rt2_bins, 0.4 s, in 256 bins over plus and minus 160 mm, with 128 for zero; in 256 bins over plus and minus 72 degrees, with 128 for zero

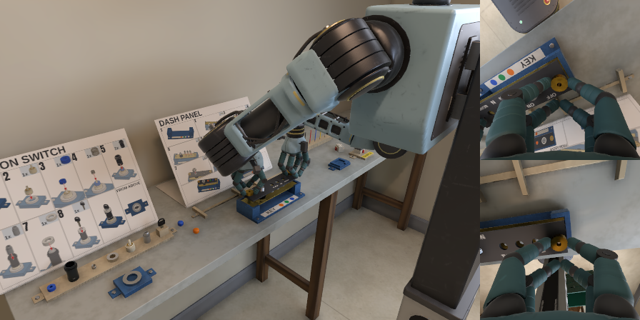R 417 -145 905, -6 1 -100, -16 -99 0, 20, tips 19 -19 131, 19 17 131, -19 8 127, -19 -7 127. L 455 41 905, 5 -3 -100, 51 86 0, 20, tips 19 17 131, 19 -19 131, -19 -8 127, -19 7 128. Base. Camera -182 717 1454, 63 -64 -44, -71 -71 1

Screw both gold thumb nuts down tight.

0 128 126 129 128 128 140 193 128 127 128 128 131 128 128 134 129 128 122 129 129 129 129 128 128 141 192 128 131 128 128 125 128 128 122 129 128 135 129 128 128 128
